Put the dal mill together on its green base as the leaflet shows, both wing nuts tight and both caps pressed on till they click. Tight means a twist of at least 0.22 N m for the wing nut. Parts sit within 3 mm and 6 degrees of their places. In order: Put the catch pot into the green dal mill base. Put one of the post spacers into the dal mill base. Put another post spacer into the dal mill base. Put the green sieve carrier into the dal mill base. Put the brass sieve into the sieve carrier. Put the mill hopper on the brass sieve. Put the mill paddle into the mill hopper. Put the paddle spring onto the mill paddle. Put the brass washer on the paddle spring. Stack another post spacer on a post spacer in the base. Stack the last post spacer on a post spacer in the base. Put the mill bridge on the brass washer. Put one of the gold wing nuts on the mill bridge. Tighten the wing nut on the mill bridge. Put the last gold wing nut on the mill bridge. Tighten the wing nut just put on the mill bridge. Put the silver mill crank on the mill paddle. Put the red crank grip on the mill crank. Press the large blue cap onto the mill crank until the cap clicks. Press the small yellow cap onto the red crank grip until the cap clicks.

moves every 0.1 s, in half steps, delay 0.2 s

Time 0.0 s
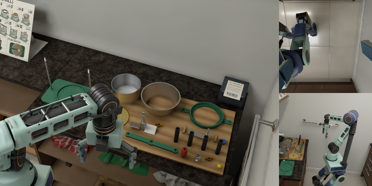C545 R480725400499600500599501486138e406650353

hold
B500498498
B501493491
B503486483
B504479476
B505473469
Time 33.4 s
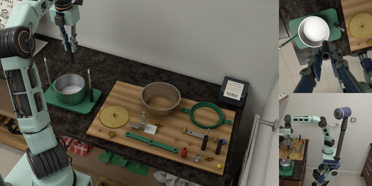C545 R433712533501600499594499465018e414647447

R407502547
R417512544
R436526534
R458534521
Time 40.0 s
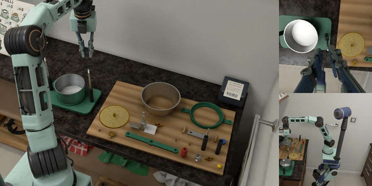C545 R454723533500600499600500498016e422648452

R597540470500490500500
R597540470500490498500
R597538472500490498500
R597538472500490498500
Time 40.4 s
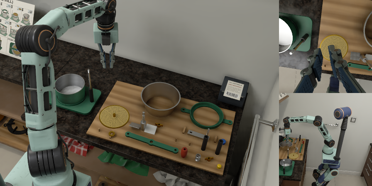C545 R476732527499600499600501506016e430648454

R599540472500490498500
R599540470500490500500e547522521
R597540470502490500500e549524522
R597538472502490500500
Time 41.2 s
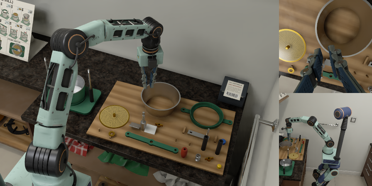C545 R519750515500600499597501523016e453658463

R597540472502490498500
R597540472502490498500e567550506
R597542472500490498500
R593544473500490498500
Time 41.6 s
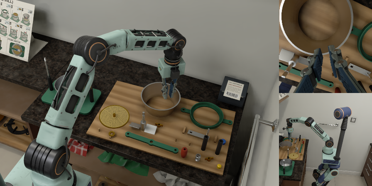C545 R541758508499600499595501530016e468666464

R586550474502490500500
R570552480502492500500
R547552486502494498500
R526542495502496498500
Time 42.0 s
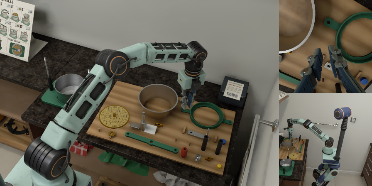C545 R561768503499600499593501538016e485680464

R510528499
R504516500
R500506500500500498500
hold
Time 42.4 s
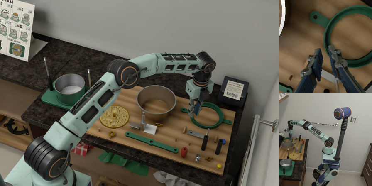C545 R568777501499600500591501541016e492688463

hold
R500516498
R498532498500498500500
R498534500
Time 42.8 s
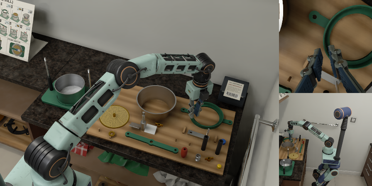C545 R568778501500600500591500541016e491688463

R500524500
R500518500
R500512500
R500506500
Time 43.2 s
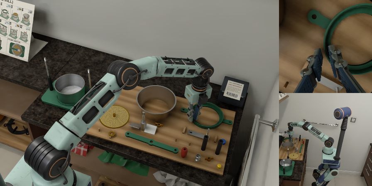C545 R568784500500600500591500542016e492690464

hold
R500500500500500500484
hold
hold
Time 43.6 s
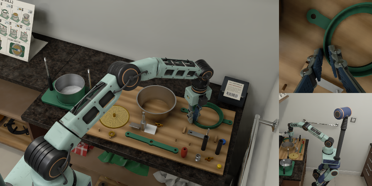C545 R568786500500600500591500542016e492691464

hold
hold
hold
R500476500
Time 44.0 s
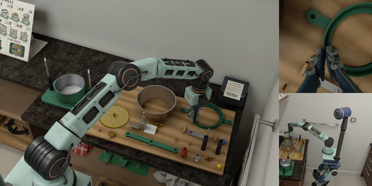C545 R568786500500600500591500542005e492691464

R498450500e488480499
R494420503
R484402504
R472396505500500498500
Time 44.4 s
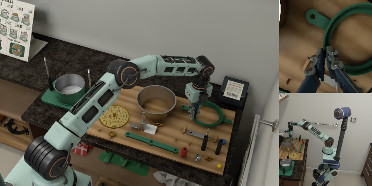C545 R567779500499600500591501542006e491689464

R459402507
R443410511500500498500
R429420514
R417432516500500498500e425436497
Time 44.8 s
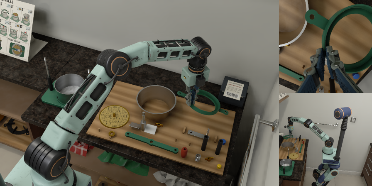C545 R560758502501600500591499542007e484677462

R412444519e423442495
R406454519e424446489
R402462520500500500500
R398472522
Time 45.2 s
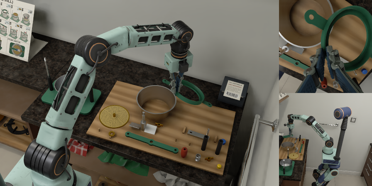C545 R542744506502600500591498542007e468662460

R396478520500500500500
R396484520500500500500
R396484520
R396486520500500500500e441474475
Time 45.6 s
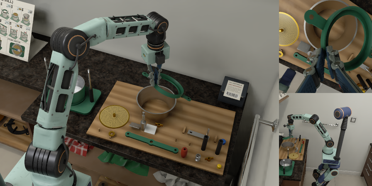C545 R519738510503600501591497541007e452652456

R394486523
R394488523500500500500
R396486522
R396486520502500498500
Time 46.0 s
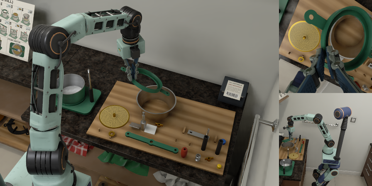C545 R496735514503600500591497541007e440646450

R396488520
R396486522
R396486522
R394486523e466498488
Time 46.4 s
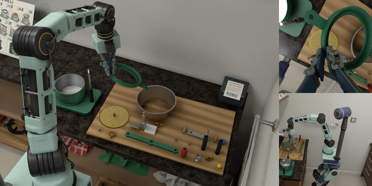C545 R473733519505600501591495541007e431642443

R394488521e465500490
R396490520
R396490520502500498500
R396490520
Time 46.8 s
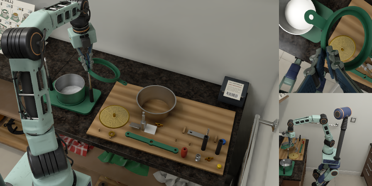C545 R449730523504600501591496541007e424641440

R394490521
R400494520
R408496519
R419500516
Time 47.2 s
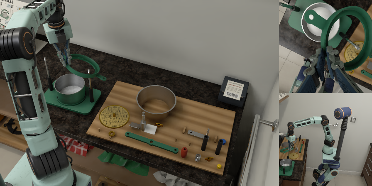C545 R426728528506600501591494541007e418642440

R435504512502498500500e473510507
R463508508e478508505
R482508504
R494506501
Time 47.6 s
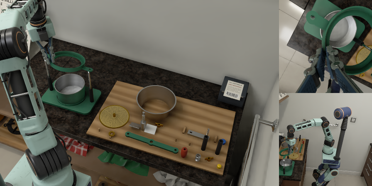C545 R411729531506600501591494541006e411645443

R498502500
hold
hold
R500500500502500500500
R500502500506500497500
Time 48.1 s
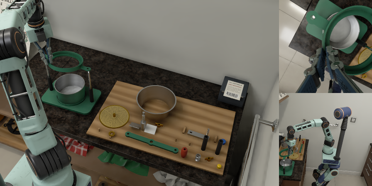C545 R409730531506600501591494541006e410646444

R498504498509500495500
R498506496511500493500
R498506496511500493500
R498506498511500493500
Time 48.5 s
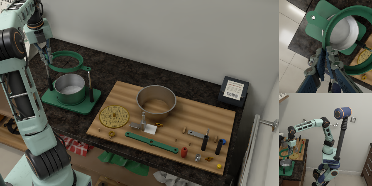C545 R409731531508600505591491541006e410645441

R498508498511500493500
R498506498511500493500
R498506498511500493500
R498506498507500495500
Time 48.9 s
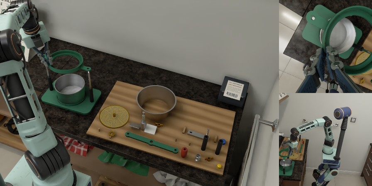C545 R409733530513598513590482540006e409642436

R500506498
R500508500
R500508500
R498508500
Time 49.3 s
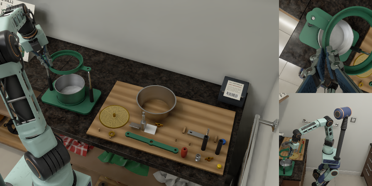C545 R409734530517597519589477539006e409642434

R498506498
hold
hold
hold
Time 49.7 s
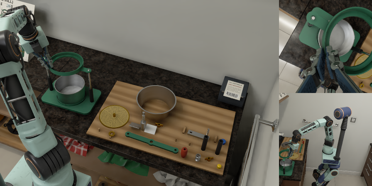C545 R409736530517597519589477539006e409642434

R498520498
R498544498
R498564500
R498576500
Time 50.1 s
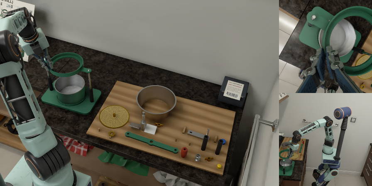C545 R409740530517597519589477539006e408642435

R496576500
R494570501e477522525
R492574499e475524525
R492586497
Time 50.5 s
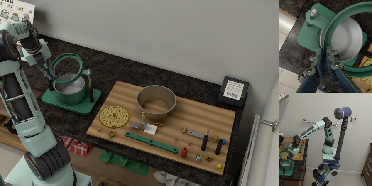C545 R410751530518596521589475538006e406645439

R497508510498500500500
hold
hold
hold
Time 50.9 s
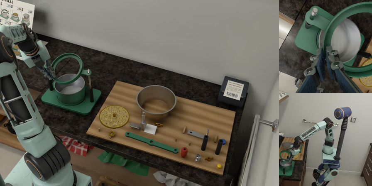C545 R409751530521595523589472537006e403645436

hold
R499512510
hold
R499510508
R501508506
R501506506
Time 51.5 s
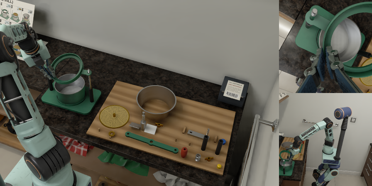C545 R409751530520595523589472537005e404645437

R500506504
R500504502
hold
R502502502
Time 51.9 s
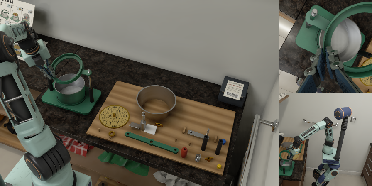C545 R409751530520595523589473537005e404644437

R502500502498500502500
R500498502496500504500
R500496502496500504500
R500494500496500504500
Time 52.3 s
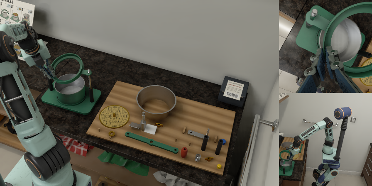C545 R409750530519596522589474537005e405644436

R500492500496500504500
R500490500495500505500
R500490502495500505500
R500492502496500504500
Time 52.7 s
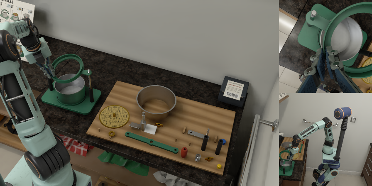C545 R409749530516597519590478538005e406644438

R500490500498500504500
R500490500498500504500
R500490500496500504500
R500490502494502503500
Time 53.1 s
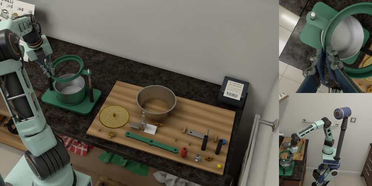C545 R409747530513598514591483538005e407645440

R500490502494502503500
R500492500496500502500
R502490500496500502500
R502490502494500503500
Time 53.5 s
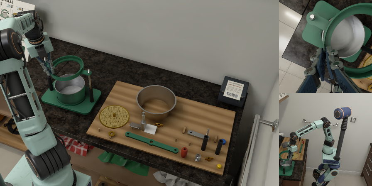C545 R409745531509599510592488538005e408645442

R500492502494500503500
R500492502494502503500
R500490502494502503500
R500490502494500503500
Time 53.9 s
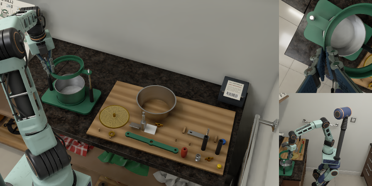C545 R409743531506600506592492539005e409646444

R502494502496500502500
R502498500
hold
hold
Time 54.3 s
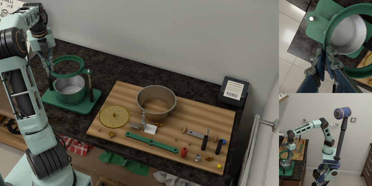C545 R409742531504600502592496538005e410647446

R500500500502500500500
R500502498506500501500
R502504496510500503500
R502504496511498505500
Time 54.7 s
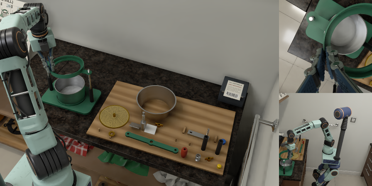C545 R409742531503600503592496538005e410647446

R502504498509498505500
R500508500
R500510500
R500510500
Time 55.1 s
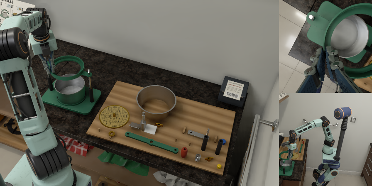C545 R410743531499600510592497539005e413644442

R500508500
R500508500502500500500
R500510500
R500510498
